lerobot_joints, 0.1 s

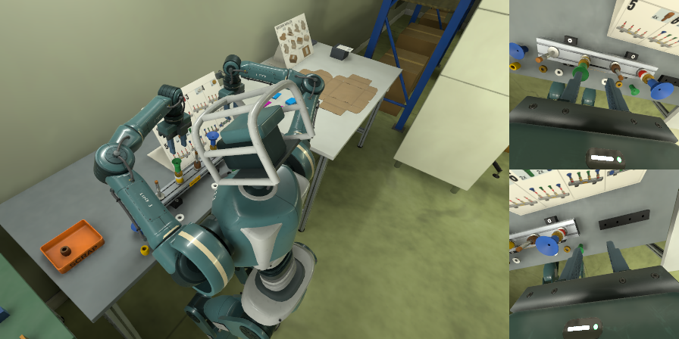R joints -33 116 48 102 -66 97 -150, 407 -369 1041, 0 0 -100, 0 -100 0, 46. L joints 116 -3 -95 72 -63 93 -106, 428 -86 1032, -1 1 -100, 0 -100 -1, 44. Torso joints 310. Base. Camera -217 431 1734, 37 -60 -71, -81 -58 7
{"right_j1.pos": -32.8, "right_j2.pos": 115.7, "right_j3.pos": 48.5, "right_j4.pos": 101.5, "right_j5.pos": -66.4, "right_j6.pos": 97.4, "right_j7.pos": -150.1, "right_grip.pos": 42, "left_j1.pos": 115.9, "left_j2.pos": -2.7, "left_j3.pos": -95.0, "left_j4.pos": 71.6, "left_j5.pos": -63.3, "left_j6.pos": 93.0, "left_j7.pos": -106.1, "left_grip.pos": 40, "t1.pos": 309.7, "forward.pos": 0.0, "left.pos": 0.0, "turn_left.pos": 0.0}

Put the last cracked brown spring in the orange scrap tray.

{"right_j1.pos": -32.8, "right_j2.pos": 115.8, "right_j3.pos": 48.5, "right_j4.pos": 101.5, "right_j5.pos": -66.4, "right_j6.pos": 97.4, "right_j7.pos": -150.1, "right_grip.pos": 42, "left_j1.pos": 114.6, "left_j2.pos": -11.1, "left_j3.pos": -94.8, "left_j4.pos": 64.1, "left_j5.pos": -64.1, "left_j6.pos": 92.2, "left_j7.pos": -105.5, "left_grip.pos": 40, "t1.pos": 309.6, "forward.pos": -0.1, "left.pos": 0.0, "turn_left.pos": 0.0}
